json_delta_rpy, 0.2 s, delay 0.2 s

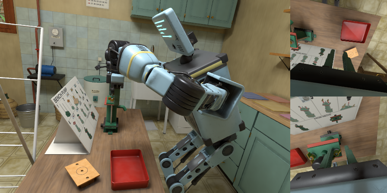R 532 -67 218, 0 0 -100, 0 -100 0, 38. L 501 241 276, 0 -1 -100, 5 100 -1, 26. Base. Camera 512 928 537, -18 -93 -32, -98 15 11

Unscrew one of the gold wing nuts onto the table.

{"right": {"position": {"x": -3.6, "y": -0.2, "z": 0.1}, "grip": 0.30}}
